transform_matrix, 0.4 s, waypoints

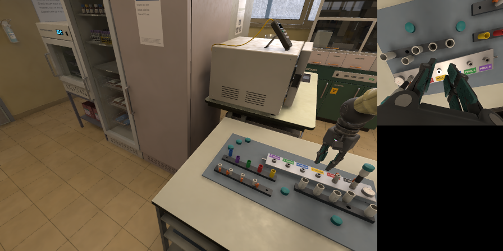R 703 -468 161, 0 0 -100, 81 59 0, 29. Base. Camera 138 11 671, 82 11 -56, 13 -99 0
matrix: -0.591 0.807 -0.005 0.703 0.807 0.591 0.000 -0.468 0.003 -0.004 -1.000 0.161; gripper: 0.029
base: 0.000 0.000 0.000

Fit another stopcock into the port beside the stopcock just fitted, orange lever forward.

matrix: -0.203 0.979 0.004 0.694 0.979 0.203 0.006 -0.399 0.005 0.005 -1.000 0.154; gripper: 0.036
